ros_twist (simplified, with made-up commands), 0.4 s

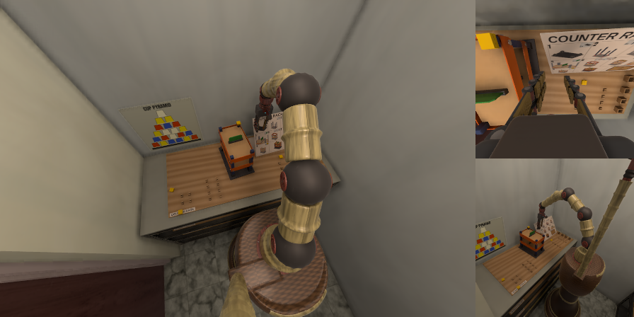R 707 -164 278, 3 1 -100, 3 -100 -1, 42. Base. Camera 48 171 1054, 51 -14 -85, -26 -96 0

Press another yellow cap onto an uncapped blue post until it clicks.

twist: {linear: {x: -0.107, y: -0.158, z: -0.139}, angular: {x: -0.01, y: 0.02, z: -0.07}}
gripper: {position: 0.042}
cmd_vel: {linear: {x: 0.000, y: 0.000}, angular: {z: 0.000}}
